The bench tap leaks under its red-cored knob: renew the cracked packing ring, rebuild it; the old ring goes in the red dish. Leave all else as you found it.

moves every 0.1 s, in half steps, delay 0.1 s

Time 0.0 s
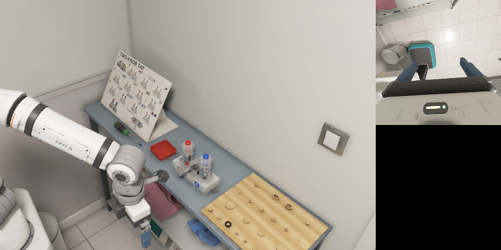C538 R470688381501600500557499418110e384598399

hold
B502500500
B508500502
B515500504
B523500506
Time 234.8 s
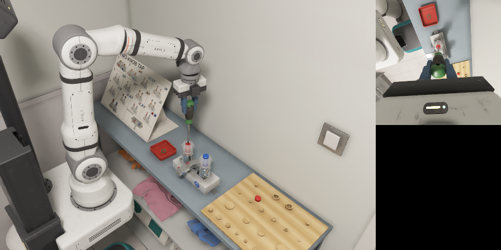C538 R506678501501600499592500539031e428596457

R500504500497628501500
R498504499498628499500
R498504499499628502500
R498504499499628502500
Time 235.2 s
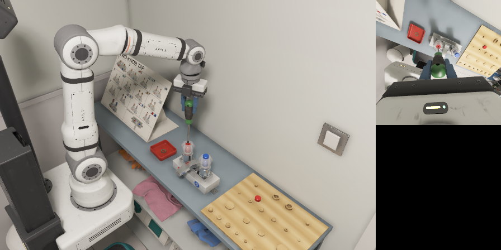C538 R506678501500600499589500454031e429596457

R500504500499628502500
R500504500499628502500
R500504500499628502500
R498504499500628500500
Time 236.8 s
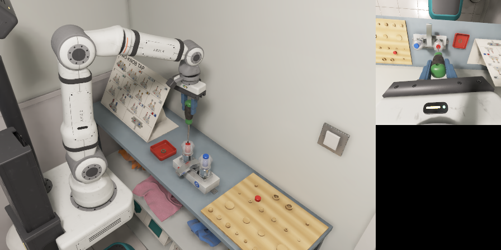C538 R506678501501600501427500568031e428596456

hold
hold
R500498500500502500500
R502494501500494500500
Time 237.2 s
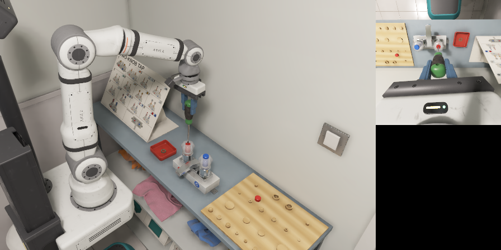C538 R506678501501600501429501570031e428596456

R500492500500452500500
R500494500500406500500
R500498500502382501500
R502500501502376501500
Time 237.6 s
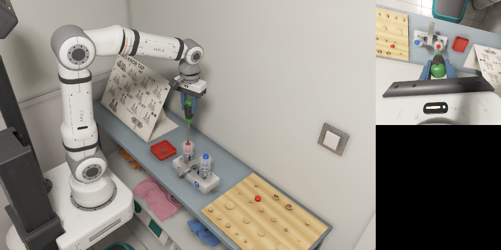C538 R506677501501600501411501545031e427596456

R500500500502376501500
R500498500502376501500
R500498500500376500500
R500500500500376500500
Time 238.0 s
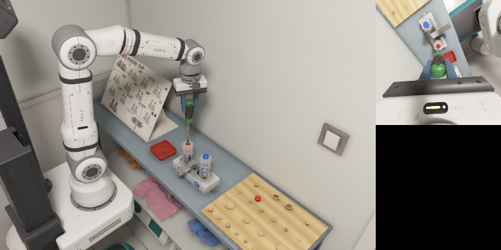C538 R506677501500600502408500461031e428596456

R500500500500376500500
R500498500502374501500
R500498500502374501500
R500500500500376500500
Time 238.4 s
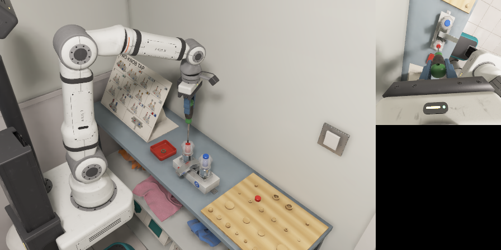C538 R506677501499600501470501405031e429596456

R500500500500376500500
R500500500500376500500
R500500500502376501500
R500500500502374501500
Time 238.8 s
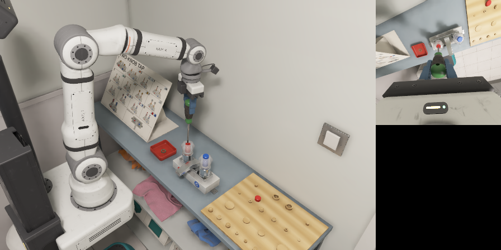C538 R506677501499600499553500415031e429596457

R500498500500374500500
R498498499500376500500
R498498499500376500500
R498500499502376501500
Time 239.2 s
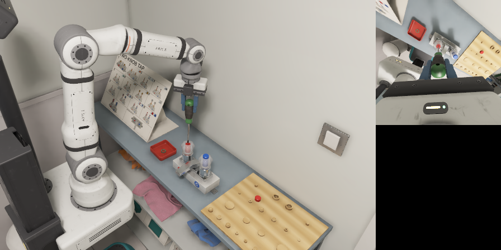C538 R506677501499600498599500486031e429596457

R500500500502374501500
R500500500500384500500
R500504500501424498500
R500510500500476500500
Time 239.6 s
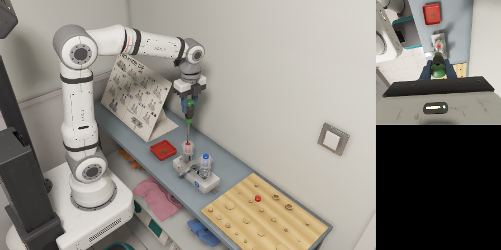C538 R506678501500600498575501566031e428596456

R500508500500542500500
R500504500500592500500
R500504500500620500500
R500504500499626502500
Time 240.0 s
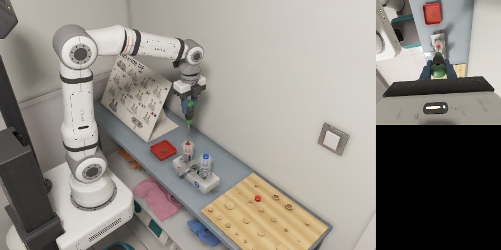C538 R506678501501600499579500561031e428596457

R500504500499626502500
R500504500497626501500
R500504500498628499500
R501504498499628502500
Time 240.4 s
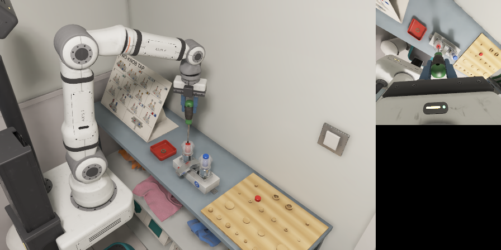C538 R506678501500600499598500480031e429596457

R501504498500628500500
R500504500500626500500
R498504499498626499500
R500504500499626502500
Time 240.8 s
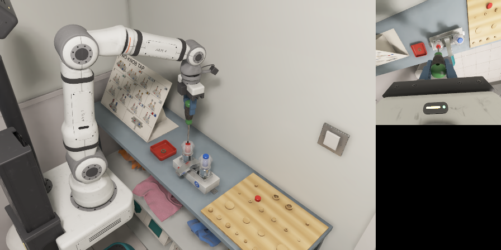C538 R506678501499600500538500407031e429596457

R500504500499628502500
R500504500500628500500
R497504501498626499500
R498504499500626500500
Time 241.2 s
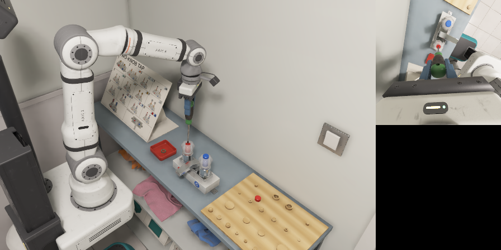C538 R506678501499600501453500411031e429596457

R500504500500626500500
R500504500500628500500
R499504502498628499500
R500504500498628499500
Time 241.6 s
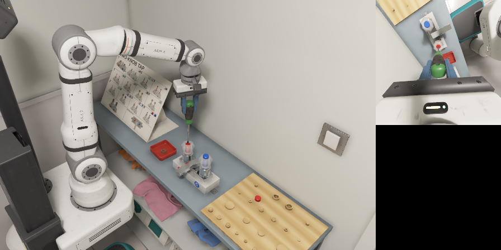C538 R506678501500600502402501478031e428596456

R500504500500626500500
R500504500500618500500
R500504500500578500500
R499504502500534500500
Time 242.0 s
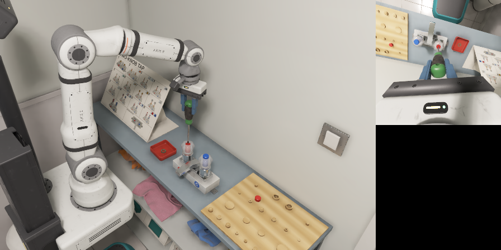C538 R506678501501600501419500559031e428596456

hold
hold
hold
R502498501
R502494501500494500500
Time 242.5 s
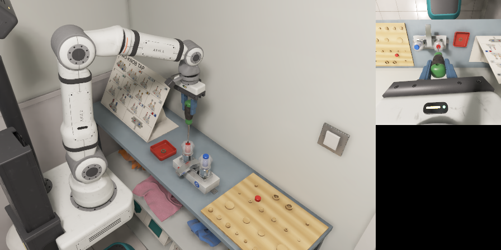C538 R506678501502600501429501570031e427596456

R500492500500454500500
R500496500500408500500
R500498500502382501500
R500500500502376501500
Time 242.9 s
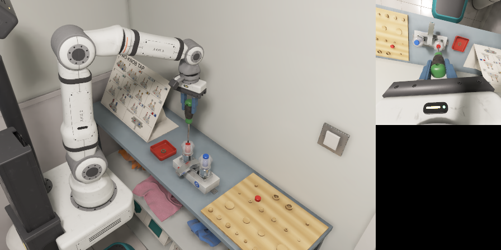C538 R506678501501600501411501545031e427596456

R500498500502374501500
R500498500500374500500
R500500500500376500500
R500500500502376501500
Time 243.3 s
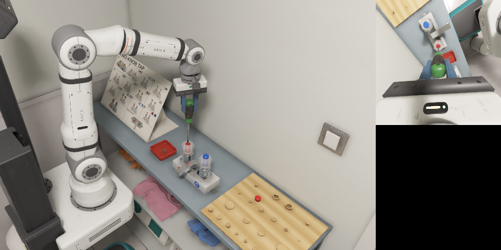C538 R506677501500600502408500461031e428596456

R500500500502376501500
R500498500502376501500
R500500500500376500500
R500498500500374500500
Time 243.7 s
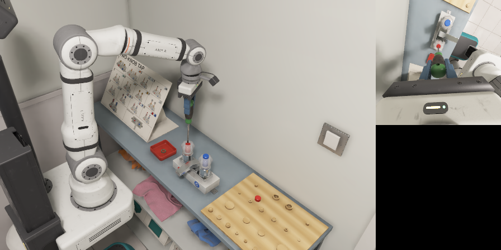C538 R506678501498600501470501405031e429596456

R500500500500374500500
R500500500502376501500
R500500500502376501500
R500498500500376500500
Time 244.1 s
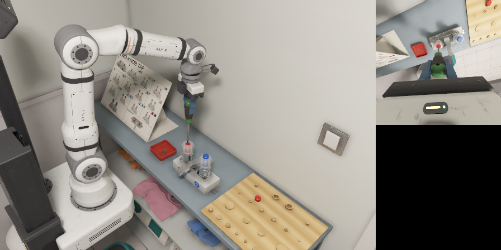C538 R506678501498600500553501415031e429596457

R500498500500374500500
R500500500500376500500
R498500499502376501500
R498500499502376501500
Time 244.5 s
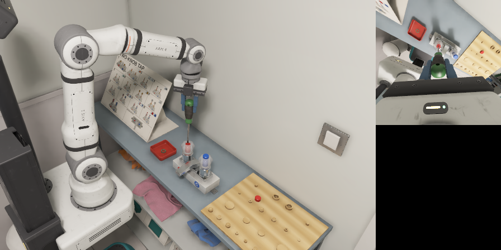C538 R506678501499600498599501486031e429596457

R500498500502374501500
R500500500501382498500
R500504500501424498500
R498508499500476500500
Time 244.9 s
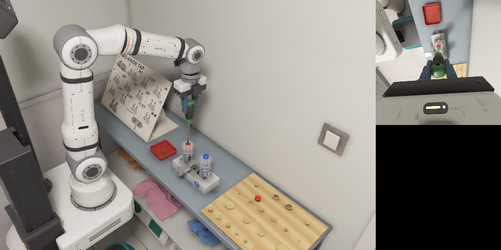C538 R506678501501600499575501566031e428596457

R500508500500542500500
R500506500500592500500
R500504500500620500500
R500504500499626502500
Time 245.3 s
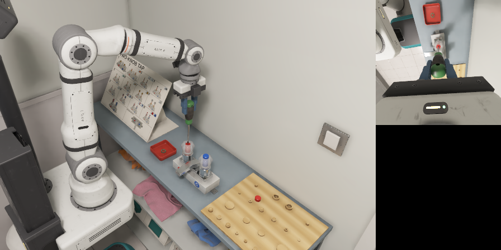C538 R506678501501600499579500561031e428596456

R502504501499628502500
R500504500499628502500
R500504500500626500500
R500504500500626500500
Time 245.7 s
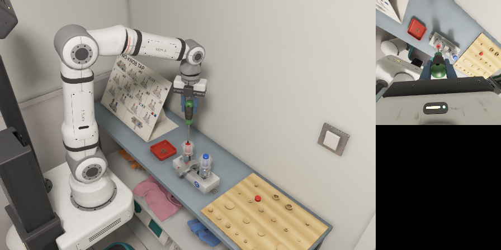C538 R506679501499600499595500469031e429596457

R500504500499626502500
R500504500499628502500
R500504500500628500500
R498504499500628500500
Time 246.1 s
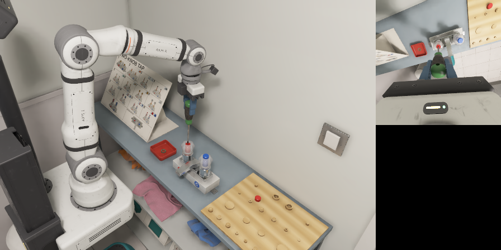C538 R506679501499600500538500407031e429596457

R500504500500626500500
R500504500499626502500
R500504500500626500500
R500504500500628500500
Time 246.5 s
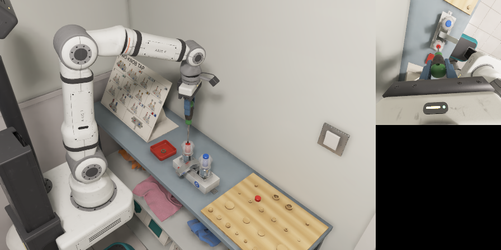C538 R506679501499600501454501411031e429596457

R500504500500628500500
R500504500500626500500
R499504502498626499500
R499504502498626499500
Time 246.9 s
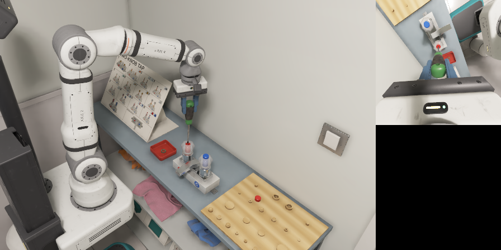C538 R506679501500600502402500478031e428596456

R500504500498626499500
R500504500500620500500
R500504500500580500500
R500504500500534500500
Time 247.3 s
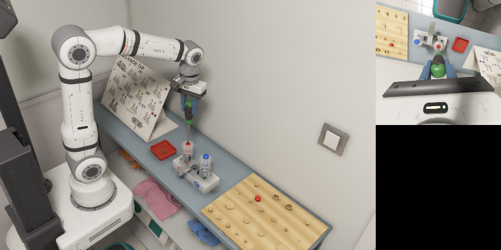C538 R506679501501600501419500559031e428596456

hold
hold
R499498502
R499494502500494500500
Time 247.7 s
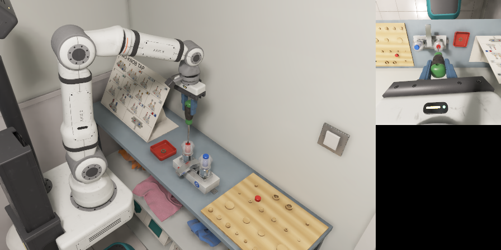C538 R506679501501600501429500570031e428596456

R500492500500452500500
R500496500500408500500
R500498500502382501500
R502500501502376501500
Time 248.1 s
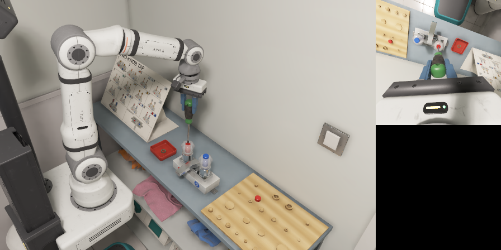C538 R506678501501600501411501545031e427596456

R500498500502374501500
R500500500500376500500
R500500500500376500500
R500500500500376500500
